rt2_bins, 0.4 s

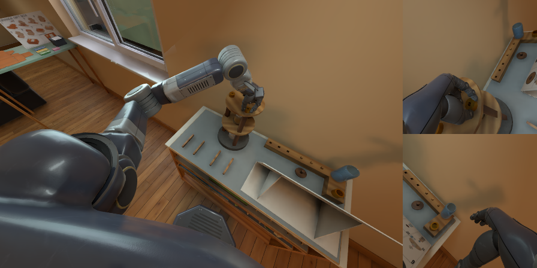R 392 -572 301, 0 0 -100, 100 0 0, 96, tips 15 -12 123, 21 106 124, 4 106 125, -13 107 122, -28 104 102. L 546 7 326, 0 0 -100, -74 67 0, 2, tips 4 -34 125, 27 -57 126, 7 -44 69, -10 -42 62, -21 -41 56. Base. Head 23 55. Camera 99 27 723, 53 23 -82, 39 -92 0

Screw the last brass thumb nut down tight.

0 128 128 128 128 128 128 0 128 128 128 128 128 128 128 128 128 128 128 128 128 128 128 128 128 128 128 128 128 237 122 140 130 133 118 130 128 128 128 128 128 128 128 128 128 128 128 128 128 128
